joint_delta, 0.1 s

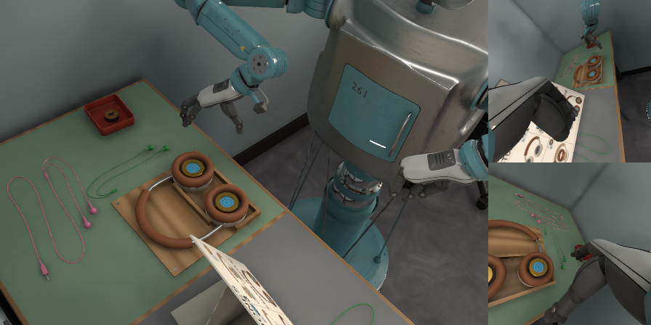R joints 99 51 -102 137 59 -111 139, 398 -259 151, 0 0 -100, 57 -82 0, 96, tips 15 -19 119, 21 110 122, 4 113 122. L joints 110 71 -77 130 105 -69 7, 386 202 308, 0 0 -100, -57 82 0, 0, tips 21 -44 80, 18 -45 123, 6 -44 75. Torso joints 293. Base. Camera 1004 285 969, -53 -38 -75, -67 73 10

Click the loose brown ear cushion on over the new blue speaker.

done
